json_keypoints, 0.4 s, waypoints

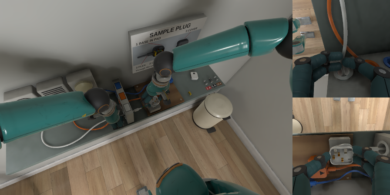R 459 -67 79, 1 4 -100, -8 100 4, 42, tips 0 -29 145, 12 29 146, -12 30 146. L 451 101 40, 9 -17 -98, 99 -9 11, 0, tips 0 10 130, 12 -5 131, -12 -6 132. Base. Camera 212 94 633, 43 -21 -88, -35 -93 5
{"right": {"points": [458.3, -71.7, 199.2, 461.7, -97.5, 78.1, 456.6, -35.8, 80.6], "thumb": [0.0, -29.2, 144.6], "index": [11.5, 29.5, 146.1], "middle": [-11.5, 30.3, 146.3]}, "left": {"points": [439.5, 122.1, 157.4, 460.7, 100.3, 40.8, 440.9, 102.0, 38.6], "thumb": [0.0, 10.3, 129.7], "index": [11.5, -5.4, 130.9], "middle": [-11.5, -6.2, 131.7]}, "base": [0.0, 0.0, 0.000]}

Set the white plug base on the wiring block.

{"right": {"points": [459.4, -73.1, 189.7, 461.8, -93.1, 69.0, 457.9, -45.4, 70.5], "thumb": [0.0, -3.5, 135.1], "index": [11.5, 8.2, 140.2], "middle": [-11.5, 8.7, 140.4]}, "left": {"points": [439.3, 122.2, 157.9, 460.5, 100.4, 41.3, 440.7, 102.1, 39.1], "thumb": [0.0, 4.5, 126.9], "index": [11.5, -1.1, 128.5], "middle": [-11.5, -0.7, 128.5]}, "base": [0.0, 0.1, 0.000]}
